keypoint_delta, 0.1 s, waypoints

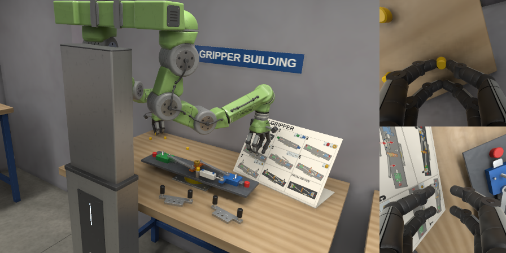R 323 524 1262, 0 100 0, -80 0 -59, 23, tips 19 -19 147, 18 19 147, -18 19 147, -18 -19 146. L -173 667 1851, 6 99 10, -45 -6 89, 11, tips 18 11 146, 18 -16 146, -18 -6 146, -18 6 145. Base. Camera 1534, 1 32 95, 100 -4 0

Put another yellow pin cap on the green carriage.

R500500500504500503497500497t500500500i500500500m500499499r500500500 L500500500505501490495500509t500491496i500513495m500511495r500489495 B501500500
